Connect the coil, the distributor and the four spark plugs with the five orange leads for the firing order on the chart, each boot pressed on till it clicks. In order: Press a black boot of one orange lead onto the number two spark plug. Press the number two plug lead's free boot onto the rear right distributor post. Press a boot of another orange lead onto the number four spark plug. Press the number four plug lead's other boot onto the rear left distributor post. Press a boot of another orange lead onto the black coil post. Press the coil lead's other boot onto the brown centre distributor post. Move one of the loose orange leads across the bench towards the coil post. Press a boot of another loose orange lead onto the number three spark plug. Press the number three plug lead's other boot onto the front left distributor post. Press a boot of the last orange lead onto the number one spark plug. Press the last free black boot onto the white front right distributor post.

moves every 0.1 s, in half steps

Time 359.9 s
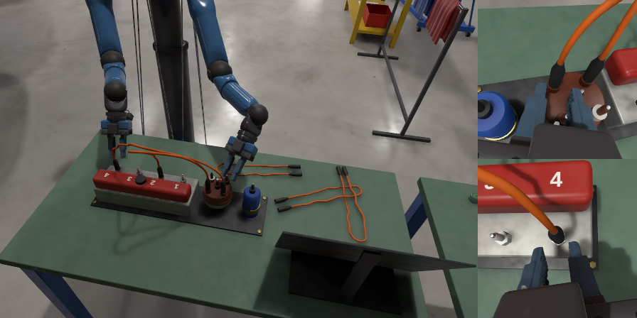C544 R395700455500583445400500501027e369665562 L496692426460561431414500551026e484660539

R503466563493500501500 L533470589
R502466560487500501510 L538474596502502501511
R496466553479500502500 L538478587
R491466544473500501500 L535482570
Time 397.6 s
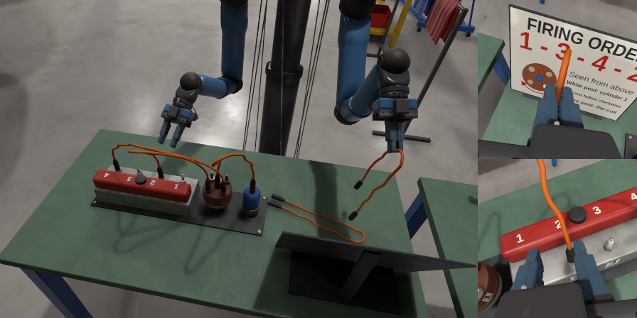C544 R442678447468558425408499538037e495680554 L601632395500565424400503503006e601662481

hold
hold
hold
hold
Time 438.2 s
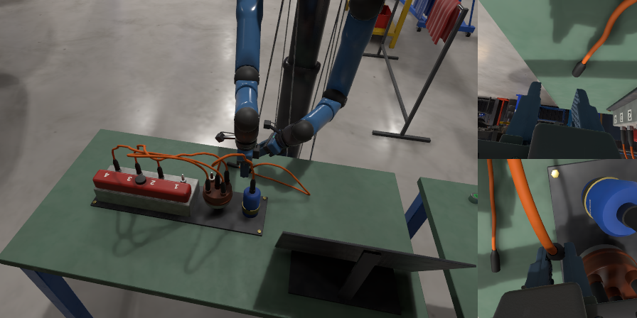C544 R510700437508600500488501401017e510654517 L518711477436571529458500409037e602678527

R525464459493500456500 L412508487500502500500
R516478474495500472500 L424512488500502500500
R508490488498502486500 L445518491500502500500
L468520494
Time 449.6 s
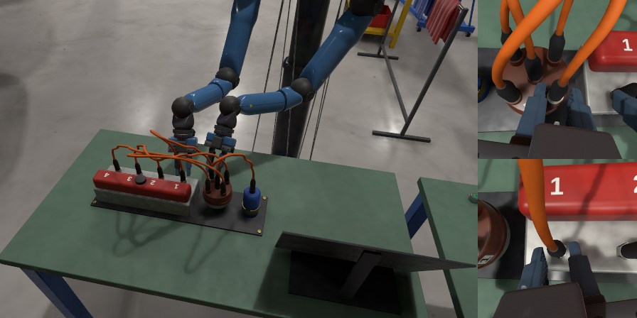C544 R456704438500584445400500500027e491668541 L482697434476573436406500535026e564661512

R501470531 L512472538500500500503
R505466548 L519468556497500501500
R507462564496500498506 L525466568496500500508
R509464578490500498500 L535470575493500501500
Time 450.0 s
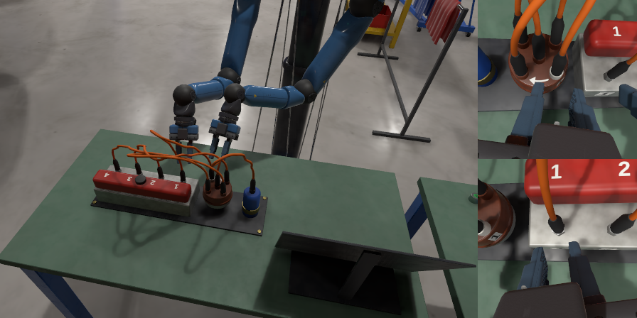C544 R456697448500583444400501501027e493672548 L485690445476572435406500535034e569667519

R506466586485500500510 L543476576488500503503
R501466586478500499500 L546482564485500504500
R498466582472500499500 L544486548486500507500
R497468571471500500500 L533490530489498504500
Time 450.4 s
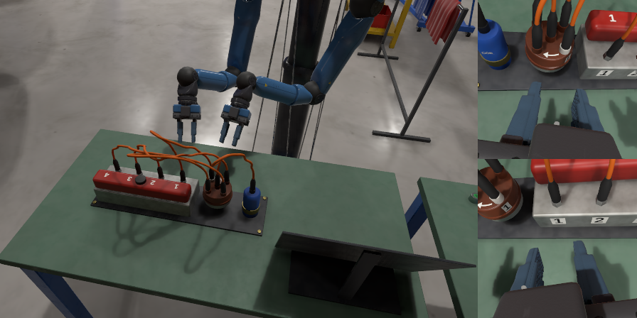C544 R456689467501573431400502501037e500678566 L495685460473565429407500536037e581674529

R497474556475500502500 L521494518492498503500
R496482538482500501500
R497490523488500501500 L502502501
R498496510
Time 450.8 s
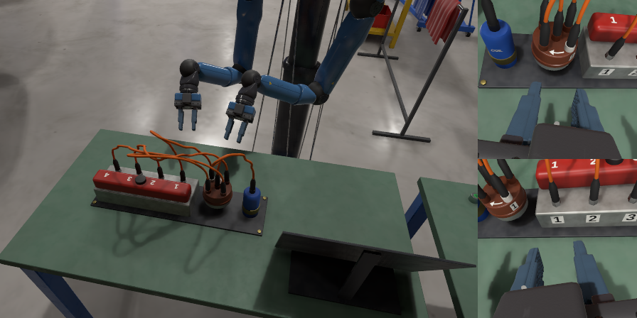C544 R456685477500562422400500500037e507680576 L497685462472562426406500535037e585675531

L500500500
hold
hold
hold
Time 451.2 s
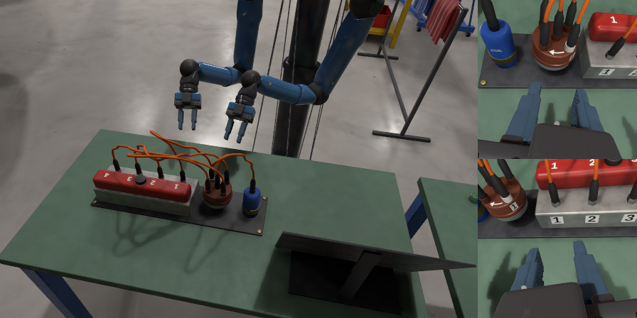C544 R456685477500562421400500500037e507680576 L497685462472562426406500535037e585675531

hold
hold
hold
hold
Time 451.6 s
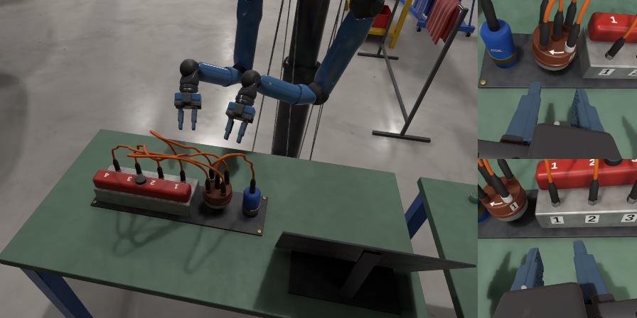C544 R456685477500562421400500500037e507680576 L497685462472562426406500535037e585675531

done
